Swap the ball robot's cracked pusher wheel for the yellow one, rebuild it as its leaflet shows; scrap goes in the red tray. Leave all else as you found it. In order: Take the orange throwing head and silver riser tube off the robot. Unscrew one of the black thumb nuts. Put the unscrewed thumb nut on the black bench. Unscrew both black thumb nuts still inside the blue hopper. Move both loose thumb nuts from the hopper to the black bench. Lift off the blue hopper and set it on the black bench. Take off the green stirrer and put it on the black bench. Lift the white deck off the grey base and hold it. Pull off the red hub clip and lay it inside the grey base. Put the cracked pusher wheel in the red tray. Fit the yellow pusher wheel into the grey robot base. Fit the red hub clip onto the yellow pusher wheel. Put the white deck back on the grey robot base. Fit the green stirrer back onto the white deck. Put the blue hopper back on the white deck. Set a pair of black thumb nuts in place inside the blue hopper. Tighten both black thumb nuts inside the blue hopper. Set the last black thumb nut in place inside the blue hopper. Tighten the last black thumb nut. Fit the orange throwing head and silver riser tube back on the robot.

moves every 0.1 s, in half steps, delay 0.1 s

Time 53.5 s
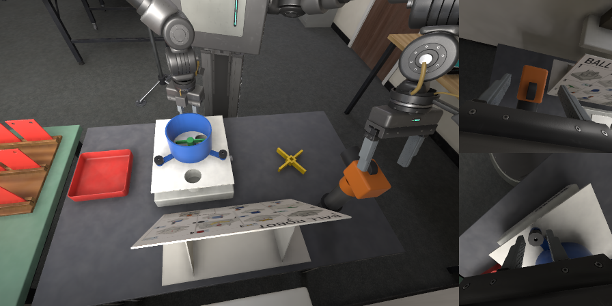C554 R471638385500600500597500474040e428523386 L588594310506591460401500486088e617528388

R500500500499620497500
R500500500501618498500e491510495
R498500499500618500500
R500500500500620500500
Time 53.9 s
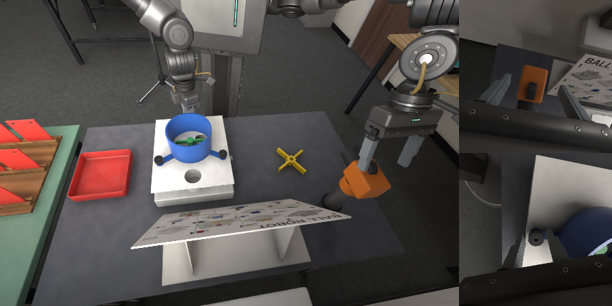C554 R471638385500600499542499409040e425525385 L588594310506591460401500486088e617528388

R500500500500620500500
R500500500500620500500e492510497
R499500502500618500500
R499500502498618499500
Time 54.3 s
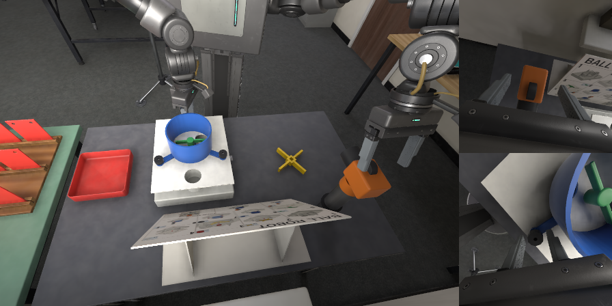C554 R471638385500600500466500406040e424528384 L588594310506591460401500486088e617528388

R500498500498618499500
R500500500500620500500e493510495
R500500500501620498500
R500500500500620500500
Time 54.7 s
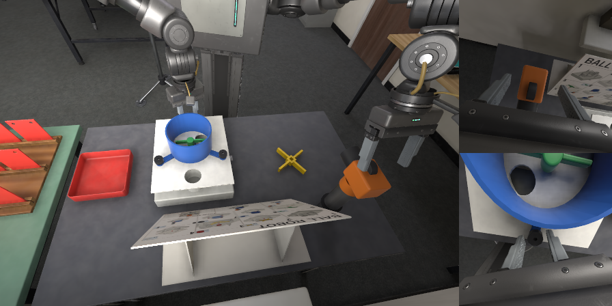C554 R471638385500600499410499456040e422530383 L588594310506591460401500486088e617528388

R500500500500618500500e495512496
R500500500500618500500
R500500500498618499500
R499500502498620499500e494510498
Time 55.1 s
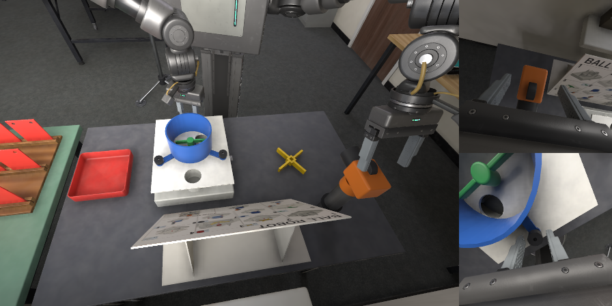C554 R471638385500600500405500532040e421532382 L588594310506591460401500486088e617528388

R499500502500620500500
R498500499500620500500
R500500500500612500500
R500500500500574500500
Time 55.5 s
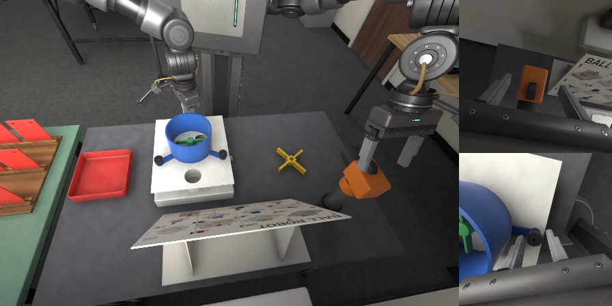C554 R471638385500600500456500590040e420535382 L588594310506591460401500486088e617528388

R500500500500534500500e500498500
hold
hold
R500498500500500500500
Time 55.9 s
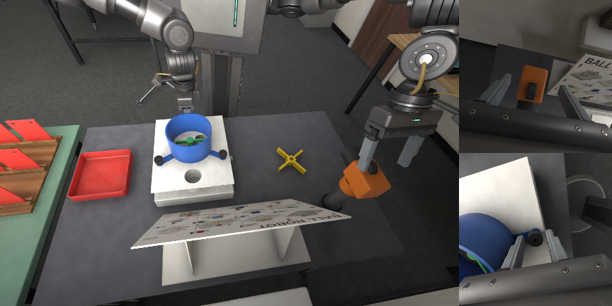C554 R471638385499600500487500599040e419535382 L588594310506591460401500486088e617528388

R500500500500498500460
R500500500501492498500
R502500501501466498500
R501498503501430498500
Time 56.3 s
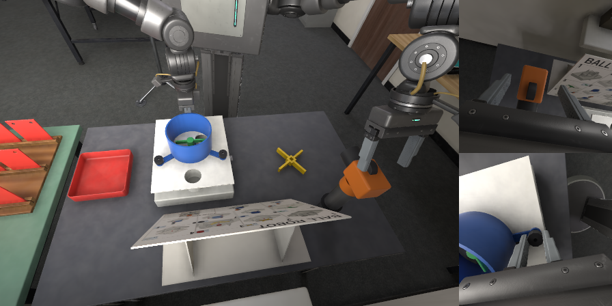C554 R471638385500600500484500599025e419535382 L588594310506591460401500486088e617528388

R501498503500400500500
R501498503500388500500e505482504
R501498503500384500500
R501498503500384500500
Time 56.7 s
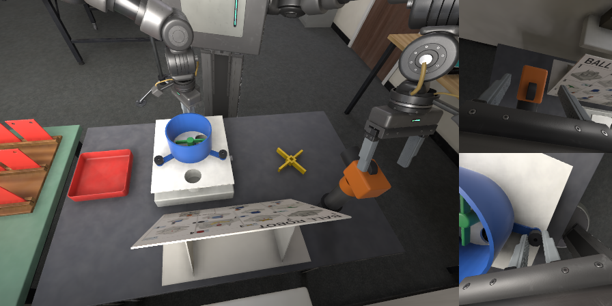C554 R471638385500600500429500570025e420534382 L588594310506591460401500486088e617528388

R499498502500386500500
R499496502500384500500e507484505
R499496502500384500500
R499496502500384500500
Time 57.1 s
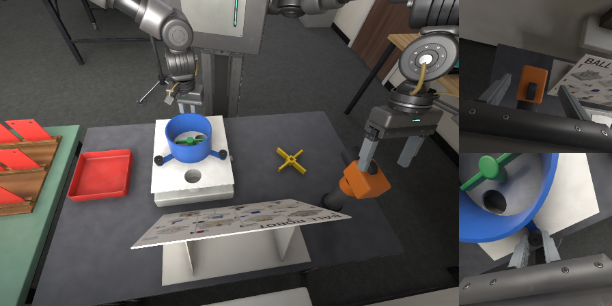C554 R471638385500600500400500502025e421532383 L588594310506591460401500486088e617528388

R499496502500386500500e509484505
R499496502500384500500
R499496502500384500500
R499494502500386500500
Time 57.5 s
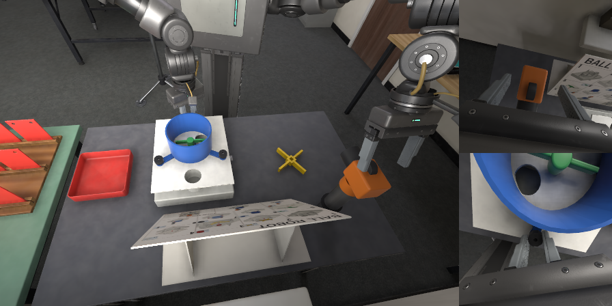C554 R471638385500600500426500433025e423529383 L588594310506591460401500486088e617528388

R499494502500386500500e510482508
R499494502500384500500
R499494502500406500500
R499494502500448500500
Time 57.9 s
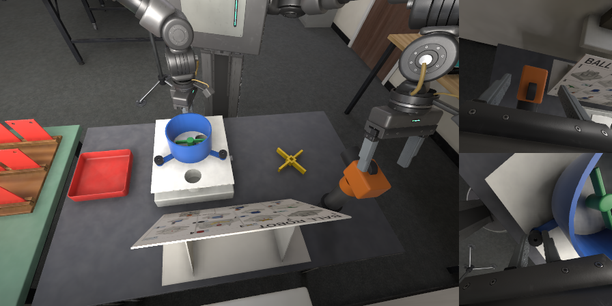C554 R471637385500600500491500400025e424527384 L588594310506591460401500486088e617528388

hold
R500502500500498500500
hold
R500500500
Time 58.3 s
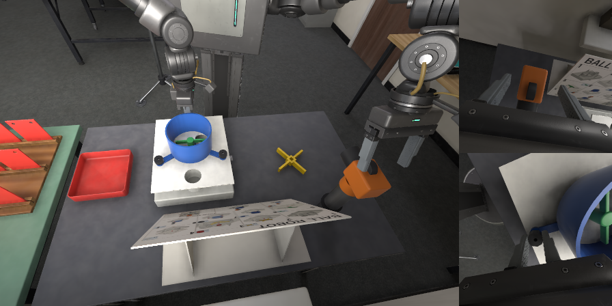C554 R471637385500600500505500400025e424526385 L588594310506591460401500486088e617528388

R497494501
R497490501
R497484501
R496478501500502500500
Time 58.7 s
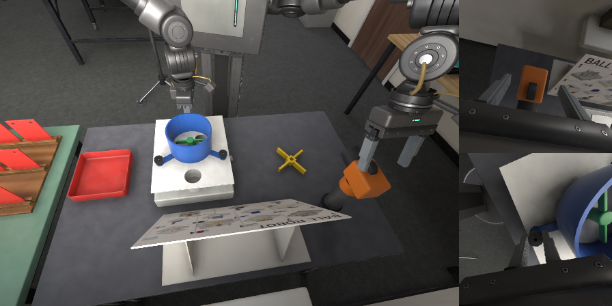C554 R471636385500600500505500400025e424525385 L588594310506591460401500486088e617528388

R486476504500508500500
R473480503500514500500
R456490504500522500500
R442498503500530500500e448492510
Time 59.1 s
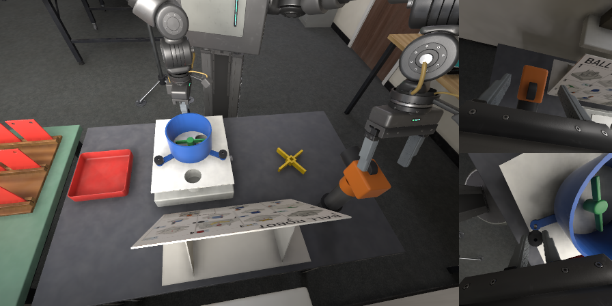C554 R468632386500600500499500400025e421522386 L588594310506591460401500486088e617528388

R431504504500536500500e439498511
R424508505500540500500e432500512
R421508507500542500500
R419508508500544500500
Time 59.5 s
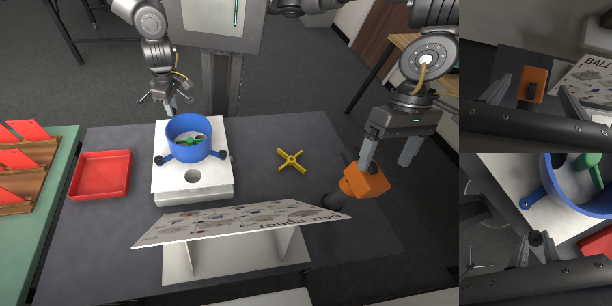C554 R456633386500600500479500402025e410522388 L588594310506591460401500486088e617528388

R421508509500542500500
R420510506500542500500e411528520
R421510507500542500500e405538524
R421510507500542500500e401546529
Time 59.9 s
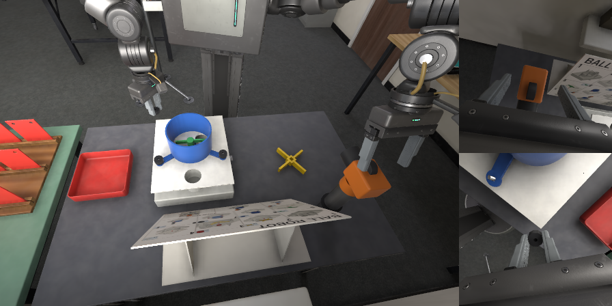C554 R439634388501600500449500414025e394524392 L588594310506591460401500486088e617528388

R421510507499542502500e410536534
R424510505499542502500
R435516505499540502500e434534532
R445524506502540501500e437544529
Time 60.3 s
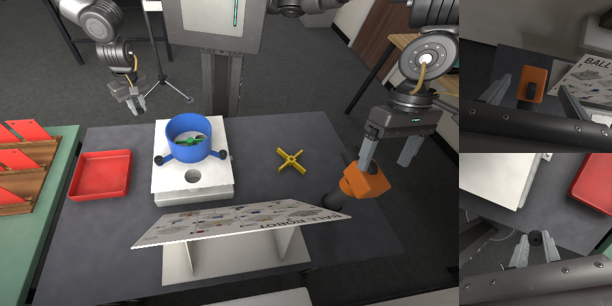C554 R425636389500600499427500431025e377532398 L588594310506591460401500486088e617528388

R458536505500542500500
R470546500500542500500
R485556501500542500500
R496560501500542500500e495560490
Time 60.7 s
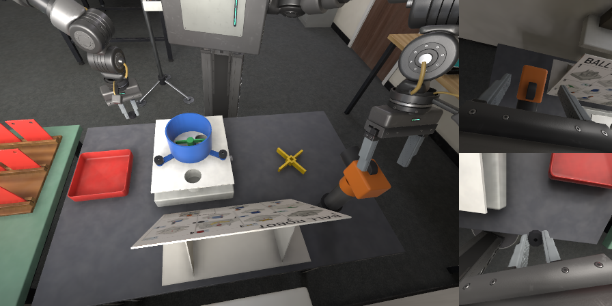C554 R417644390500600500411500454025e368540402 L588594310506591460401500486088e617528388

R500564500500542500500e493572491
R500564500500540500500
R500560500500536500500
R500556500498528499500
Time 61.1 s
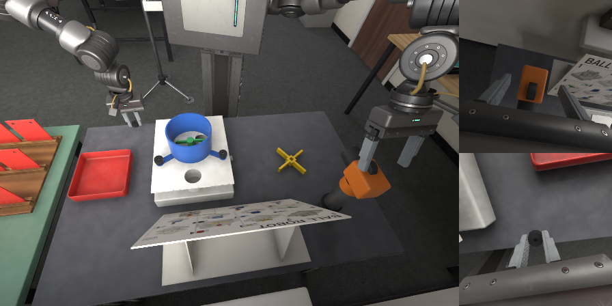C554 R417656390500600500402500479025e366552401 L588594310506591460401500486088e617528388

R502546501498518499500
R500536500
R500524500500504500500
R500516500
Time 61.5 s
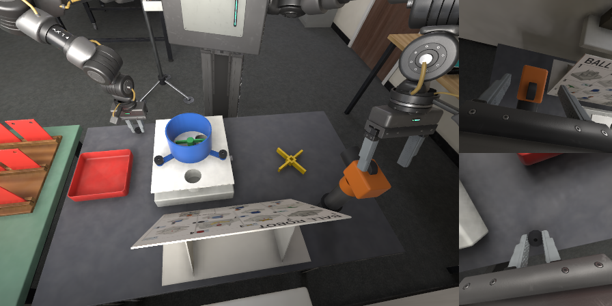C554 R417664390500600500400500490025e367560400 L588594310506591460401500486088e617528388

hold
hold
hold
R500500500500500500500
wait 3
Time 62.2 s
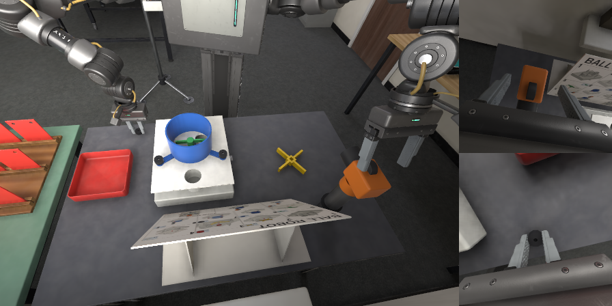C554 R417665390500600499400500491025e367562399 L588594310506591460401500486088e617528388

R500500500500500500517 L490500505503504499460
L478502509504510495460
L456504518507520492460e475476491
L438506525510528489471e466468488
R499492502 L426506531513534488500e459468484
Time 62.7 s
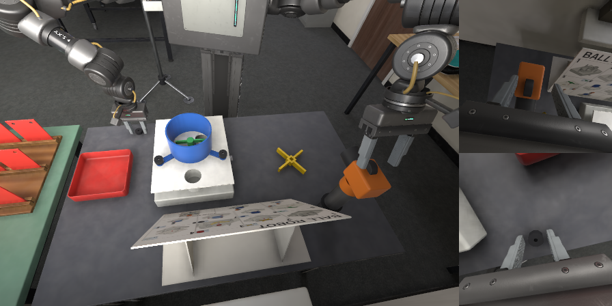C554 R417665390500600499400500491042e367562399 L585594311506592462400503491056e615527387

R499482502500498500500 L421506534513538488500e458476479
R500460500 L419508533514538490500
R504440495500502500500 L419508533514538490500
R512430485500508500500 L421508534514538490500
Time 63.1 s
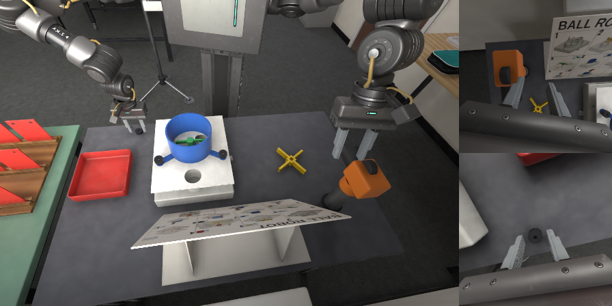C554 R417663390500600500400500490042e367559400 L572595317506594467401510512041e607521383

R520434473500514500500 L421508534514540490500
R532442456500522500500 L418508535513540492500
R542450440502530501500 L419510533513538492500
R553458427502538501500 L419508533513540494500
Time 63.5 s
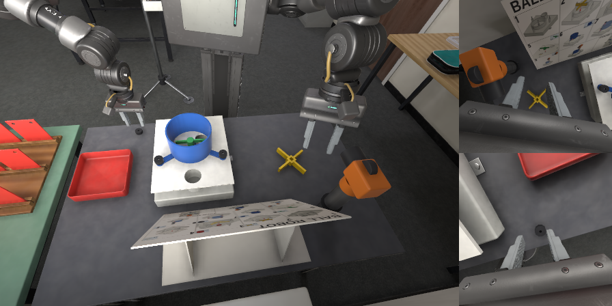C554 R419651386500600499400500496042e369550399 L557597323504597474409514538041e598519379

R557462420500540500500e564470463 L419508533513540494500e439474487
R560462417500542500500 L419506533512540496500e433466492
R560462417500542500500 L418506535512540496500e431470491
R558462418500544500500 L420506536514540496500
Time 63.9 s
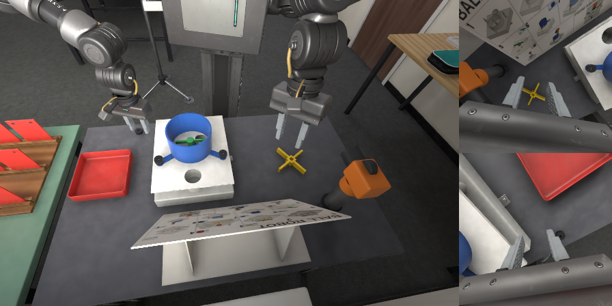C554 R429643373500600500402500521042e381544392 L541599329503598481422514561041e586515376

R558464418500542500500 L421508534514540496500
R559464417500542500500 L419508531513540498500
R558464418500542500500 L419508533511540498500
R557464420498542499500 L421506534511540499500
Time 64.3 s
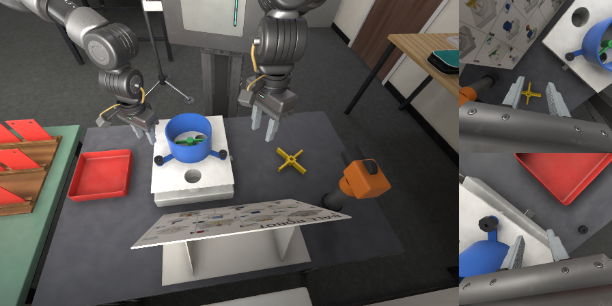C554 R442635355500600501413500550042e395541386 L524600337502599490444509583041e574513373

R555470426498540499500e585486481 L421508534511540499500
R541488444498536499500e572486487 L428516530510540501500
R525506464499528502500 L438524525510540501500
R510518484500520500500 L455536520508540501500
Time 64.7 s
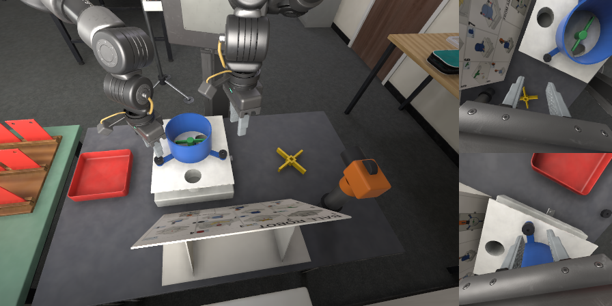C554 R452629341500600501430500571042e410539382 L509602343501600497468504595041e562513371

R504518495500512500500 L468546514504542499500
R498512499 L482560509502542501500
L492566504502542501500
L501572503502540501500
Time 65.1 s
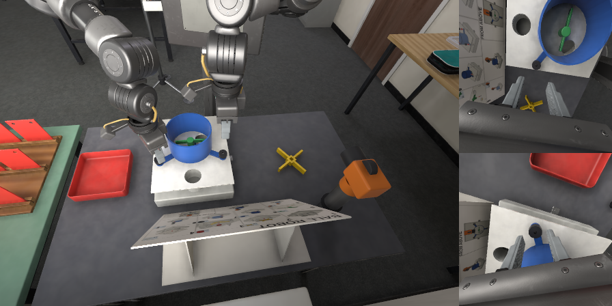C554 R453632339500600501437499578042e413541381 L502610346501600500495500600041e556518369

R502500501 L502574501499542502500
L500572500499540502500
L500568500500538500500
L500552500500528500500
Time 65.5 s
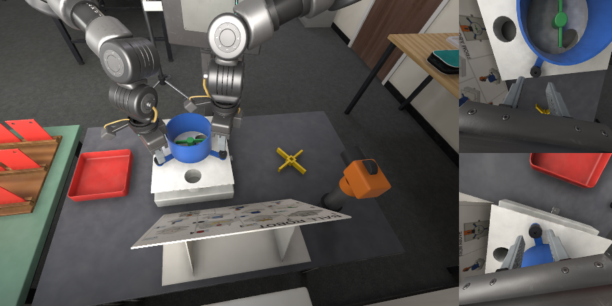C554 R453632339500600501437500578042e413541381 L502624346500600501522499597041e554526365

L500534500500520500500
L500516500
hold
hold
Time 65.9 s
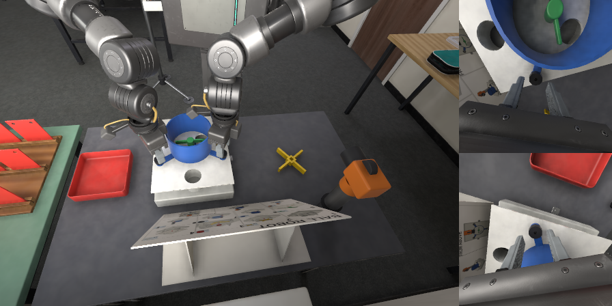C554 R453633339500600501437500578042e413541381 L502632346500600501537499593041e552530363

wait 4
R500502500
hold
hold
hold
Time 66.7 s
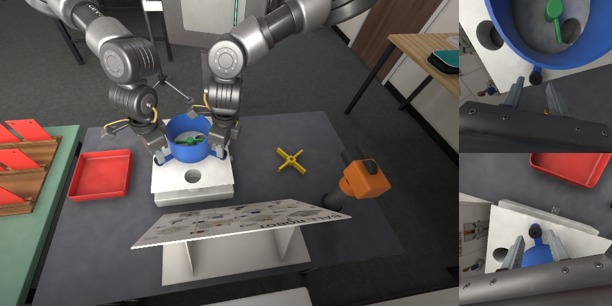C554 R453633339500600501437500578042e413542381 L502632346500600501537499593041e552530363

R500502500 L500502500
R499506502 L499508502497500501500
R498512499498502499500 L499514502
R498518499 L499520502
R498522499 L500524500
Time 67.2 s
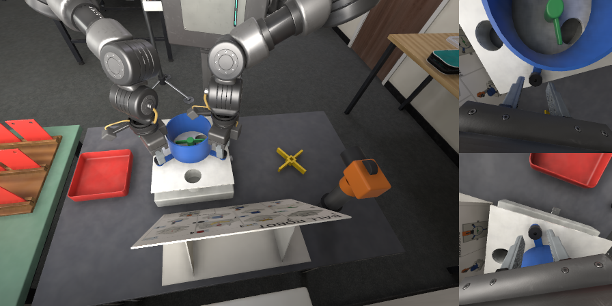C554 R453634339500600501437500578042e413542381 L502633346500600500537500593041e553531363

R498522499 L499526502
R500516500 L500520500
R500510500500506500500 L500514500
R500506500500546500500 L498508499
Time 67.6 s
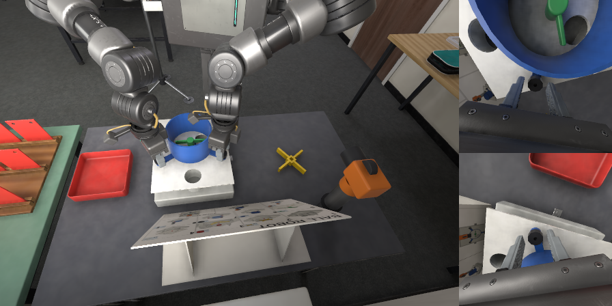C554 R452638339500600500438500578042e413545380 L502638346500600500536500593041e552534362

R500502500500590500500
R500500500500620500500e496512499
R500500500500620500500 L500498500
R500498500500580500500
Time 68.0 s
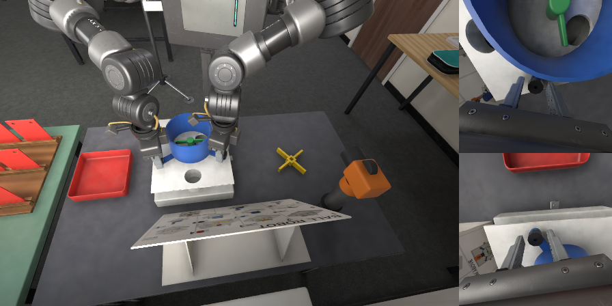C554 R453639339500600500480500598042e412548380 L502639346500600500536500593041e552535362

R501500503500538500500
R499500502
hold
hold
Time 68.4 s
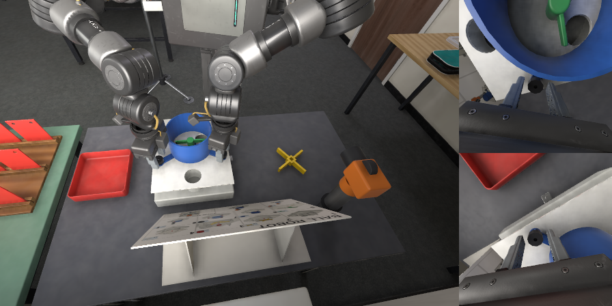C554 R453639339500600500516500599042e411550380 L502639346500600500536500593041e552535362

R500500500500498500460 L500500500500500500460
R500500500500500500460 L500500500500500500460
R500500500500500500460 L499500502500500500460
R500500500500500500465 L499500502500500500460
hold
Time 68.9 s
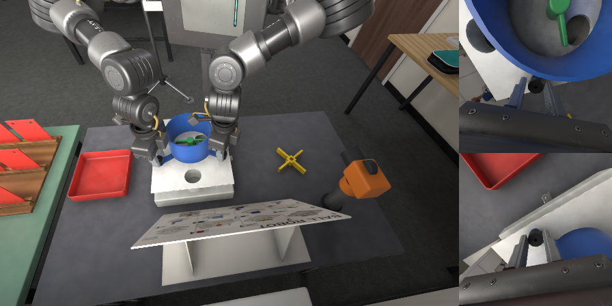C554 R452639339500600500516500599026e411550380 L502639346500600500536500593027e552535362

hold
R500500500500496500500 L500500500500498500500
R500500500500490500500 L499500502500492500500
R500500500500464500500e508484501 L499500502500466500500
R500500500500424500500 L500500500500426500500
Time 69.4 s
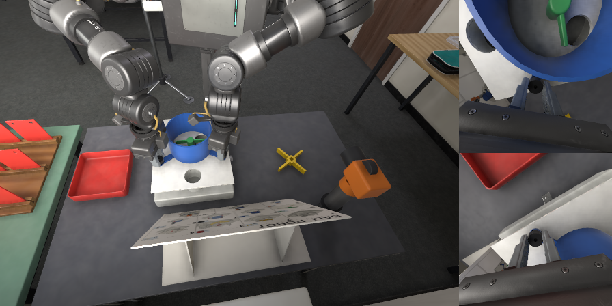C554 R452639339500600500514500599025e411549380 L502639346500600500535500594026e552535362

R500500500500390500500 L500500500500396500500
R500500500500376500500 L502500501500382500500
R500500500500372500500 L502500501500378500500
R500500500500372500500 L501500503499378502500e510520495
